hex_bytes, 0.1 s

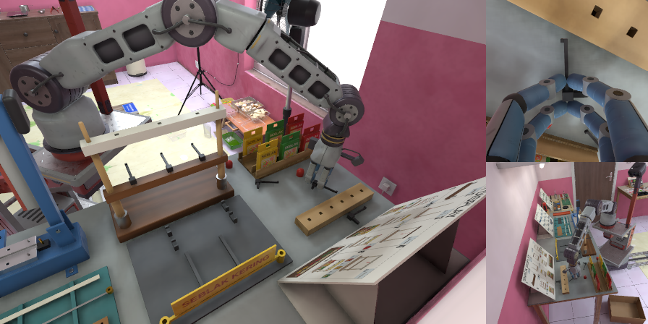R 222 537 562, -6 100 4, -54 0 -84, 0, tips 19 -8 146, 18 8 146, -18 6 146, -18 -6 146. Base. Camera 572, 1 64 77, 100 -1 0

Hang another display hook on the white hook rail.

7308B07E47DB7F36CEFFC800800800800800800800800800800800800800800800
